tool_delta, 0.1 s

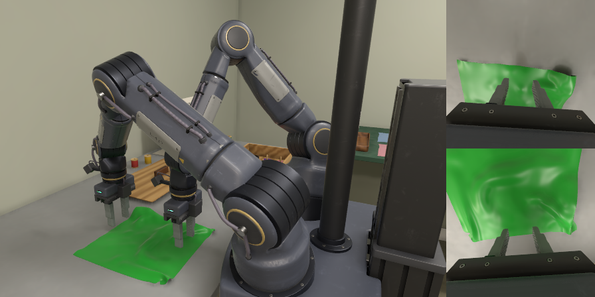R -99 465 696, -1 100 0, 44 0 90, 45. L -307 464 794, 0 100 0, 44 0 90, 45. Base. Camera 510, 0 30 95, 100 -1 0

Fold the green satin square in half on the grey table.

R498501512500500500500 L500506512500500500500 B500500500
